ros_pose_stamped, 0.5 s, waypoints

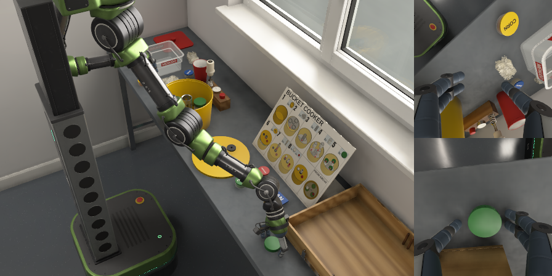R 372 -728 817, -1 0 -100, 1 100 0, 76, tips 0 -47 146, 12 46 147, -12 46 147. L 359 277 918, 34 7 -94, 64 71 29, 65, tips 0 41 145, 12 -40 147, -12 -40 147. Base. Camera -252 -1405 2152, 35 65 -68, 88 -48 -1
right_pose: {position: {x: 0.3716, y: -0.7280, z: 0.8168}, orientation: {x: -0.006, y: -1.000, z: -0.002, w: 0.003}}
right_gripper: {position: 0.0756}
right_thumb: {thumb_x: 0.0000, thumb_y: -0.0468, thumb_z: 0.1456}
right_index: {index_x: 0.0115, index_y: 0.0459, index_z: 0.1469}
right_middle: {middle_x: -0.0115, middle_y: 0.0458, middle_z: 0.1468}
left_pose: {position: {x: 0.3592, y: 0.2771, z: 0.9180}, orientation: {x: 0.367, y: 0.913, z: 0.097, w: 0.148}}
left_gripper: {position: 0.0647}
left_thumb: {thumb_x: 0.0000, thumb_y: 0.0414, thumb_z: 0.1452}
left_index: {index_x: 0.0115, index_y: -0.0403, index_z: 0.1465}
left_middle: {middle_x: -0.0115, middle_y: -0.0404, middle_z: 0.1466}
base: {forward: 0.0000, left: 0.0000, turn_left: 0.000}

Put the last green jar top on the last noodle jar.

right_pose: {position: {x: 0.3713, y: -0.7267, z: 0.8165}, orientation: {x: -0.006, y: -1.000, z: -0.002, w: 0.003}}
right_gripper: {position: 0.0521}
right_thumb: {thumb_x: 0.0000, thumb_y: -0.0341, thumb_z: 0.1456}
right_index: {index_x: 0.0115, index_y: 0.0340, index_z: 0.1470}
right_middle: {middle_x: -0.0115, middle_y: 0.0333, middle_z: 0.1468}
left_pose: {position: {x: 0.3593, y: 0.2772, z: 0.9180}, orientation: {x: 0.367, y: 0.913, z: 0.097, w: 0.148}}
left_gripper: {position: 0.0650}
left_thumb: {thumb_x: 0.0000, thumb_y: 0.0414, thumb_z: 0.1453}
left_index: {index_x: 0.0115, index_y: -0.0404, index_z: 0.1467}
left_middle: {middle_x: -0.0115, middle_y: -0.0402, middle_z: 0.1466}
base: {forward: 0.0000, left: 0.0001, turn_left: 0.000}
